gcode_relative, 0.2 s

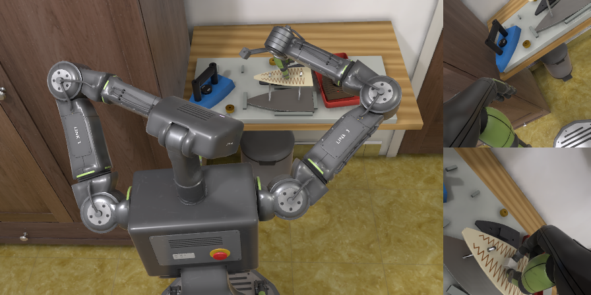R 502 -281 150, -2 -23 -97, 100 -8 -1, 4, tips 16 34 124, 16 60 125, 7 45 63, -10 43 56, -22 42 51. L 230 -7 132, -12 0 -99, -99 0 12, 96, tips 15 12 123, 21 -106 124, 4 -106 125, -13 -107 122, -28 -104 102. Base. Camera -554 -101 1074, 64 3 -77, -4 -100 -7

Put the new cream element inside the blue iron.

T1 G91 G1 X0.0 Y-0.3 Z-21.5 A0.0 B0.0 C0.0 S0.0
